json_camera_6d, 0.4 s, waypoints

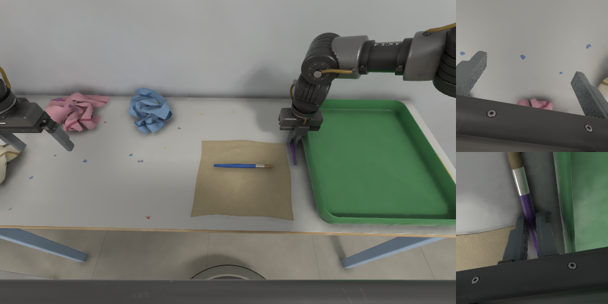R 204 -38 705, 0 57 82, 100 2 -1, 12. L -450 -16 539, 0 57 82, -100 0 0, 110. Base. Head 0 55. Camera 569, 0 -57 -82
{"right": {"position": [0.204, -0.038, 0.705], "rotation": [0.026, -0.818, 0.575, 1.000, 0.022, -0.014], "gripper": 0.012}, "left": {"position": [-0.450, -0.016, 0.539], "rotation": [0.000, 0.818, -0.575, -1.000, 0.000, 0.000], "gripper": 0.110}, "base": [0.000, 0.000, 0.000], "head": [0.001, 0.959]}

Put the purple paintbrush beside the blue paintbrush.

{"right": {"position": [0.204, -0.040, 0.701], "rotation": [0.026, -0.818, 0.575, 1.000, 0.022, -0.013], "gripper": 0.009}, "left": {"position": [-0.451, -0.016, 0.539], "rotation": [0.000, 0.819, -0.574, -1.000, 0.000, 0.000], "gripper": 0.110}, "base": [0.000, 0.000, 0.000], "head": [0.002, 0.959]}
